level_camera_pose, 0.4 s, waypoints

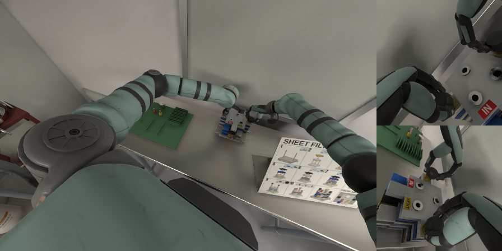R 332 516 420, 1 100 -1, -54 1 84, 26, tips 13 21 104, 18 59 105, 3 60 105. L 212 516 475, 0 100 0, -46 0 -89, 26, tips 13 -20 104, 18 -57 106, 4 -59 105. Base. Head 33 54. Camera 674, 0 81 59, 100 0 0
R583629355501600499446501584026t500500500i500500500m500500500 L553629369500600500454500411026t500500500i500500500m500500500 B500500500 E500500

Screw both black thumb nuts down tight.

R583629355501600499507501600011t502516496i500489498m500494499 L552629369500600500409500459010t501482495i499512496m500506498
